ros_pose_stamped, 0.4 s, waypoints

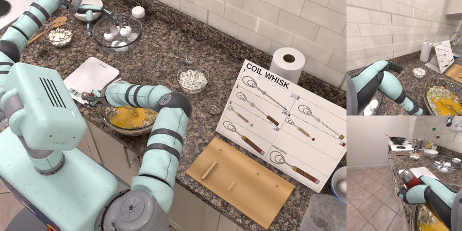R 295 273 115, -56 29 -78, 59 80 -13, 0, tips 27 52 92, 18 33 59, 5 30 53. L 528 383 270, -23 -70 -68, -95 31 0, 81, tips 13 15 101, 17 -93 102, 4 -94 103. Base. Camera -139 -480 1197, 45 37 -81, 61 -79 -2
right_pose: {position: {x: 0.2953, y: 0.2728, z: 0.1155}, orientation: {x: -0.313, y: -0.890, z: -0.045, w: 0.329}}
right_gripper: {position: 0.0000}
right_thumb: {thumb_x: 0.0268, thumb_y: 0.0522, thumb_z: 0.0918}
right_index: {index_x: 0.0183, index_y: 0.0333, index_z: 0.0594}
right_middle: {middle_x: 0.0050, middle_y: 0.0299, middle_z: 0.0533}
left_pose: {position: {x: 0.5276, y: 0.3827, z: 0.2696}, orientation: {x: 0.539, y: -0.742, z: 0.235, w: 0.323}}
left_gripper: {position: 0.0806}
left_thumb: {thumb_x: 0.0126, thumb_y: 0.0148, thumb_z: 0.1011}
left_index: {index_x: 0.0173, index_y: -0.0927, index_z: 0.1022}
left_middle: {middle_x: 0.0035, middle_y: -0.0937, middle_z: 0.1029}
base: {forward: 0.0000, left: 0.0000, turn_left: 0.000}

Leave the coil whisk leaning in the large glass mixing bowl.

right_pose: {position: {x: 0.2898, y: 0.2743, z: 0.1001}, orientation: {x: -0.313, y: -0.902, z: -0.028, w: 0.297}}
right_thumb: {thumb_x: 0.0258, thumb_y: 0.0603, thumb_z: 0.0871}
right_index: {index_x: 0.0184, index_y: 0.0321, index_z: 0.0551}
right_middle: {middle_x: 0.0034, middle_y: 0.0354, middle_z: 0.0494}
left_pose: {position: {x: 0.5273, y: 0.3830, z: 0.2697}, orientation: {x: 0.540, y: -0.740, z: 0.236, w: 0.323}}
left_thumb: {thumb_x: 0.0132, thumb_y: 0.0141, thumb_z: 0.1009}
left_middle: {middle_x: 0.0033, middle_y: -0.0938, middle_z: 0.1029}
base: {forward: 0.0000, left: 0.0002, turn_left: 0.000}
